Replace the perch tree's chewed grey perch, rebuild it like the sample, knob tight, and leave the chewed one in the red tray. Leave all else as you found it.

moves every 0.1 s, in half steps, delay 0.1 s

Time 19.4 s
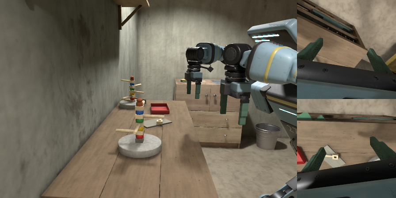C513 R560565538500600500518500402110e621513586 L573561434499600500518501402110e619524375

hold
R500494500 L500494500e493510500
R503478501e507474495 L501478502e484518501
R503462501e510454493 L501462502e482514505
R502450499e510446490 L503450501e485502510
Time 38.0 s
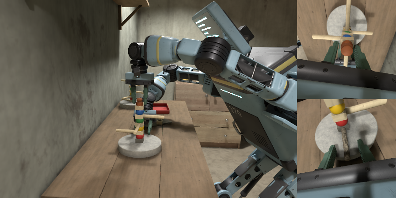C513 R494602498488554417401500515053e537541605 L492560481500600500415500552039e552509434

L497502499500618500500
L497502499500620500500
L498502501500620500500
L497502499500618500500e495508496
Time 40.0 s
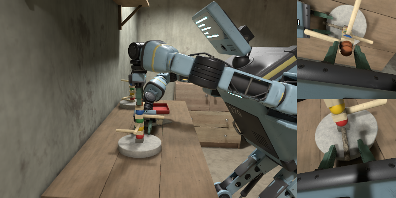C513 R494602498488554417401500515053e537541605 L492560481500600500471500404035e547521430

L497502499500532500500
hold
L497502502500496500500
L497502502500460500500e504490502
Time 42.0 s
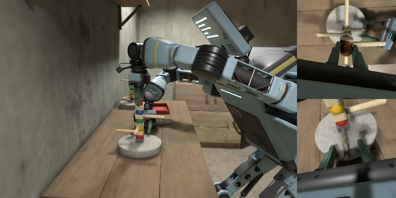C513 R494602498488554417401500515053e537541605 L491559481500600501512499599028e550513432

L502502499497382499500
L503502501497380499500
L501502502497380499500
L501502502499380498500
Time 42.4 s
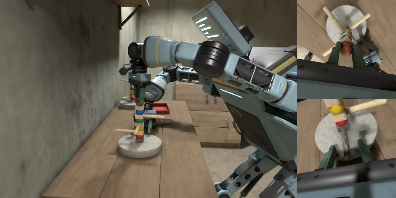C513 R494602498488554417401500515053e537541605 L491559481499600500430499572028e551510433

L501502502499380498500e509482513
L501500502499380498500
L499498503499382498500
L499496503500382500500
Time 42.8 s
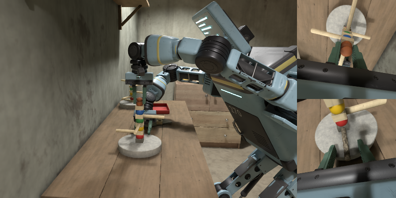C513 R494602498488554417401500515053e537541605 L492559481499600500401499490028e553507435

L499492503500382500500
L497492502500416500500
L497492502500464500500
hold
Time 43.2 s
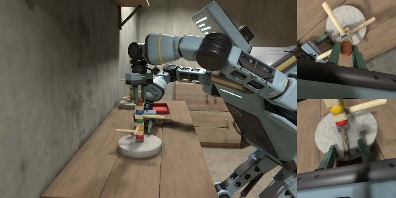C513 R494602498488554417401500515053e537541605 L492559481500600500424500435028e554505437

hold
L497496502501500502511
L497500502501508502500
L497502502500550500500
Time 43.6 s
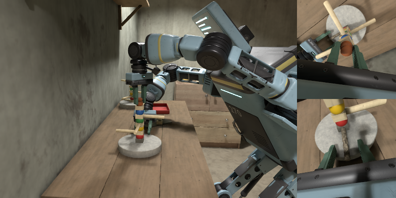C513 R494602498488554417401500515053e537541605 L492559481499600500423499437039e554504436

L497506499499596498500
L497504499501616497500
L497502499502620499500
L497500499502620499500e494510492
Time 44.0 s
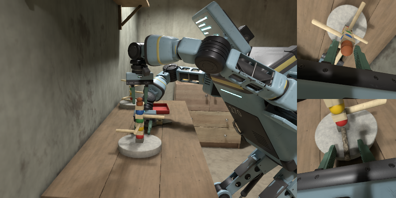C513 R494602498488554417401500515053e537541605 L492559481500600500401500511039e552508434

L497502499500620500500
L498502501500620500500
L497502499500620500500
L497502499500618500500
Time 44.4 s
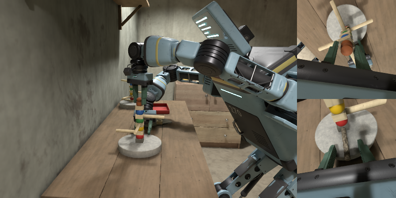C513 R494602498488554417401500515053e537541605 L492559481499600500447500585039e551511433

L497502499499618498500
L498502501501620497500
L498502501502620499500
L497502499500620500500e498506497
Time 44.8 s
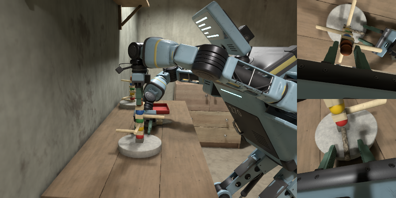C513 R494602498488554417401500515053e537541605 L492559481500600500532500595039e550514431

L497502499500612500480
L498502501500570500500
hold
L498502501
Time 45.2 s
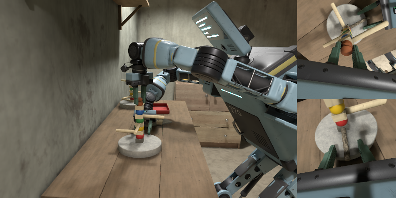C513 R494602498488554417401500515053e537541605 L492559481499600500576501565028e549515431

L498502501502492499500
L498502501500450500500
L498502501500406500500
L498502501500384500500
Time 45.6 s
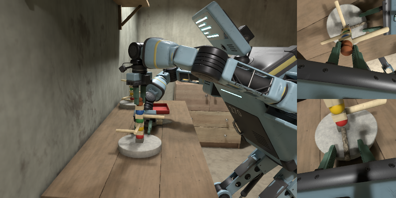C513 R494602498488554417401500515053e537541605 L492559481499600500548500588028e550514431

L497502499500380500500
L497502499500380500500e507484507
L497502499500380500500
L498502501500380500500
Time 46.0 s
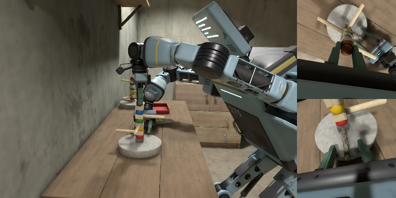C513 R494602498488554417401500515053e537541605 L492559481499600500461500592028e551511432

L497502499500380500500
L497500499500380500500
L497500499500380500500
L497498499499382498500
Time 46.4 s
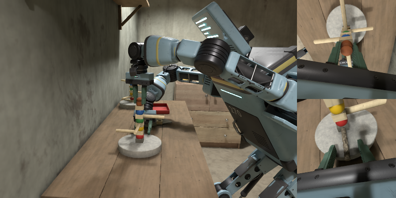C513 R494602498488554417401500515053e537541605 L492559481499600500404499527028e552508434

L497496499499382498500e511480517
L497496499498380501500
L499494498498388501500
L497498499500430500500
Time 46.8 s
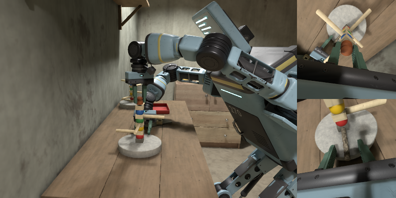C513 R494602498488554417401500515053e537541605 L492558481499600500412499452028e554505436

hold
L498502501500496500500
hold
hold
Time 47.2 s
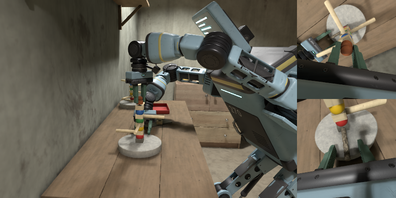C513 R494602498488554417401500515053e537541605 L492558481499600500424499435028e555504437

hold
hold
L497502499
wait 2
R502512503 L497490499
R502500503 L501478497499504498500
R502486511 L521470488499526498500
